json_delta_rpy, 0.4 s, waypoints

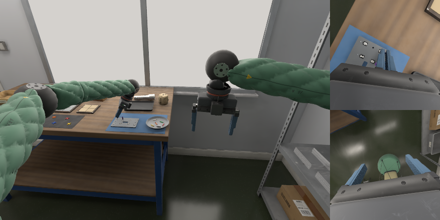R 640 -49 230, 0 0 -100, 0 -100 0, 110. L 984 479 31, -18 47 -86, 93 37 0, 4. Camera 157 18 552, 86 17 -47, 19 -98 0

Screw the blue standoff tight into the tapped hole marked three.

{"right": {"position": {"x": -0.3, "y": -0.3, "z": -0.1}, "rotation": {"roll": 0.0, "pitch": -0.1, "yaw": 0.0}}, "left": {"position": {"x": -2.9, "y": 1.0, "z": -0.8}, "rotation": {"roll": -0.5, "pitch": 0.1, "yaw": -52.1}, "grip": 0.00}}
